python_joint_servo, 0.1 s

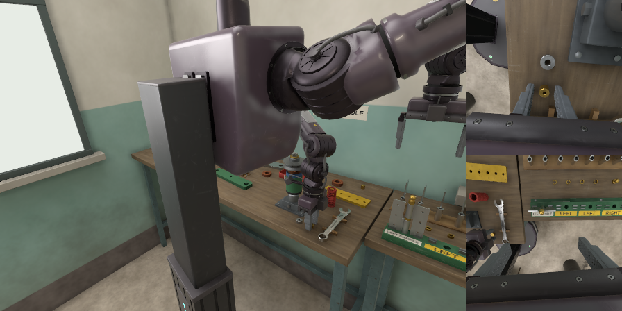R joints 137 53 -132 115 -77 22 -51, 437 -275 318, 0 0 -100, 26 -97 0, 110. L joints 82 -6 -127 96 -55 -12 110, 297 -47 18, 0 0 -100, 98 17 0, 33. Torso joints 870. Base. Camera -278 -463 561, 51 77 -37, 81 -58 -8
right.servo_j([2.385, 0.929, -2.307, 2.005, -1.342, 0.392, -0.884])
right.gripper.move(0.110)
left.servo_j([1.425, -0.097, -2.209, 1.671, -0.961, -0.208, 1.927])
left.gripper.move(0.033)
torso.move(0.870)
base.move(0.000, 0.000, 0.000)

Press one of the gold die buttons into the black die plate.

left.servo_j([1.425, -0.097, -2.210, 1.671, -0.961, -0.207, 1.928])
left.gripper.move(0.000)
